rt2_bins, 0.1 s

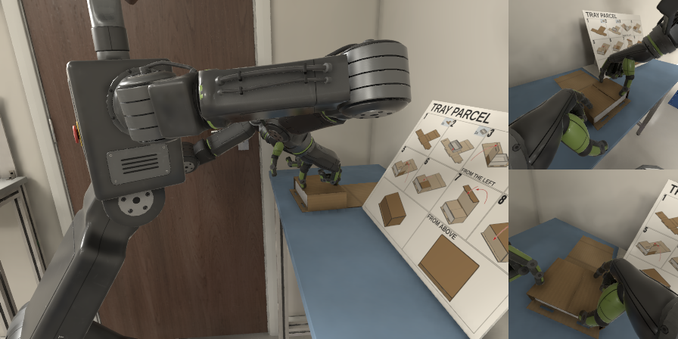R 459 -126 57, 15 28 -95, 91 -42 2, 47, tips 15 4 123, 15 89 124, 6 44 74, -10 40 66, -21 39 60. L 454 9 54, -39 -47 -79, -68 73 -9, 47, tips 15 -4 124, 15 -89 124, 6 -44 75, -10 -41 66, -22 -39 60. Base. Camera -73 -725 354, 46 83 -30, 86 -50 -5

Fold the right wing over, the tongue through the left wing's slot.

0 127 128 128 128 128 128 133 128 128 128 128 128 128 128 128 128 128 128 128 128 128 128 128 128 128 128 128 128 131 128 128 128 128 128 128 128 128 128 128 128 128 128 128 128 128 128 128
